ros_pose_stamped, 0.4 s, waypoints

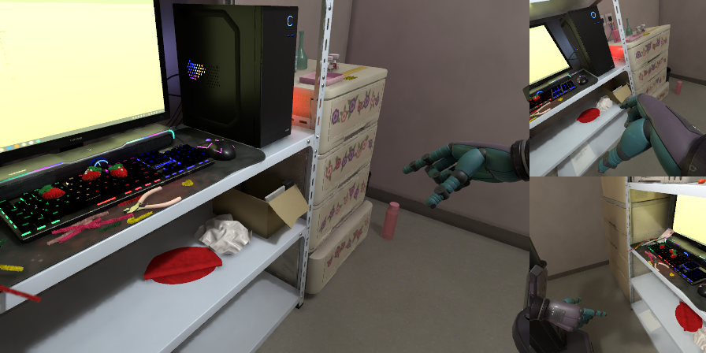R 239 339 113, -44 63 -63, 83 56 -2, 72, tips 15 -12 123, 15 106 124, 6 44 75, -10 40 66, -22 39 60. Camera -321 243 374, 71 54 -45, 61 -79 2
pose: {position: {x: 0.2386, y: 0.3386, z: 0.1126}, orientation: {x: -0.427, y: -0.797, z: -0.194, w: 0.381}}
gripper: {position: 0.0719}
thumb: {thumb_x: 0.0151, thumb_y: -0.0123, thumb_z: 0.1230}
index: {index_x: 0.0154, index_y: 0.1055, index_z: 0.1238}
middle: {middle_x: 0.0060, middle_y: 0.0437, middle_z: 0.0745}
ring: {ring_x: -0.0098, ring_y: 0.0404, ring_z: 0.0663}
little: {little_x: -0.0217, little_y: 0.0391, little_z: 0.0600}

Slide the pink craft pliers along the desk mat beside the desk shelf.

pose: {position: {x: 0.2386, y: 0.3388, z: 0.0895}, orientation: {x: -0.426, y: -0.797, z: -0.195, w: 0.380}}
gripper: {position: 0.0716}
thumb: {thumb_x: 0.0149, thumb_y: -0.0120, thumb_z: 0.1231}
index: {index_x: 0.0156, index_y: 0.1056, index_z: 0.1242}
middle: {middle_x: 0.0060, middle_y: 0.0439, middle_z: 0.0746}
ring: {ring_x: -0.0098, ring_y: 0.0406, ring_z: 0.0665}
little: {little_x: -0.0213, little_y: 0.0398, little_z: 0.0608}
